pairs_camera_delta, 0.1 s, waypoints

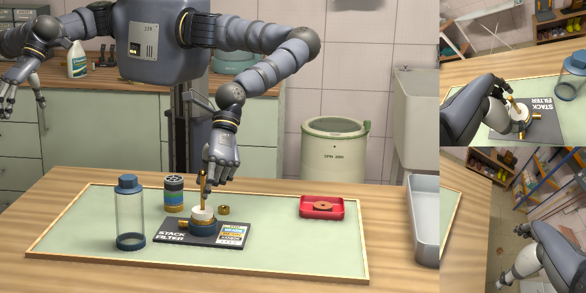R -510 -97 1664, 0 94 33, -58 27 -77, 96, tips 15 -12 123, 21 106 124, 4 106 125, -13 107 122, -28 104 102. L -39 91 1457, -36 89 27, -19 -35 92, 42, tips 15 -8 125, 15 -86 125, 6 -43 74, -10 -40 66, -22 -39 59. Base. Camera 693, 0 -95 -33

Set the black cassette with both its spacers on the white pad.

R: position x=+0 y=+1 z=+0 | L: position x=-10 y=-58 z=-20 rotation rx=+0.1 ry=+0.1 rz=+0.0 grip=-1 thumb thumb_x=+0 thumb_y=+0 thumb_z=+0 index index_x=+0 index_y=-1 index_z=+1 middle middle_x=+0 middle_y=+0 middle_z=+0 ring ring_x=+0 ring_y=+0 ring_z=-1 little little_x=+1 little_y=+0 little_z=-1 | base forward=+1 left=+0 turn_left=+0.0
